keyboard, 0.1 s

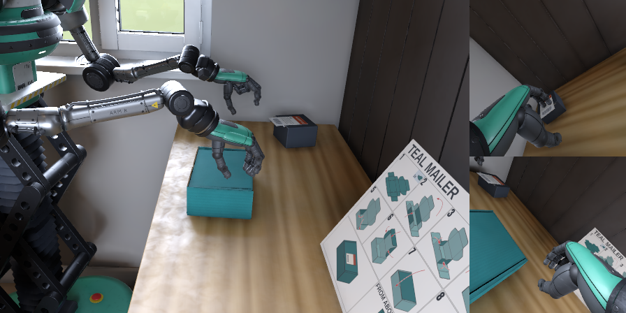R 27 419 817, 16 98 7, 91 -17 37, 30, tips 15 24 124, 21 70 125, 4 69 125, -12 69 122, -28 72 109. L 56 419 1254, 39 92 10, -90 40 -19, 60, tips 15 -5 124, 24 -78 125, 6 -81 125, -10 -40 66, -22 -39 60. Base. Camera 1419, 2 43 90, 100 -5 0

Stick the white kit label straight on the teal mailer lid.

R> x1 L> d4 f2 w9 l3 x17 thumb 0 -3 0
